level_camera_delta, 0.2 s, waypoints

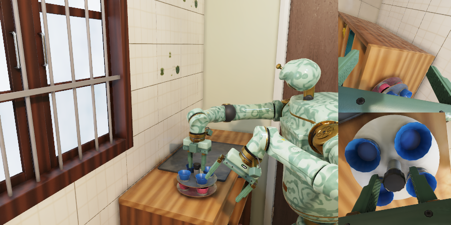R 113 500 1101, 0 100 0, 86 0 -50, 48. L 172 445 820, -54 82 15, -79 -57 22, 110. Base. Camera 609, 0 23 97, 100 1 0

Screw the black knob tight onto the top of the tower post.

R500500500500500500507 L500500500 B500500500
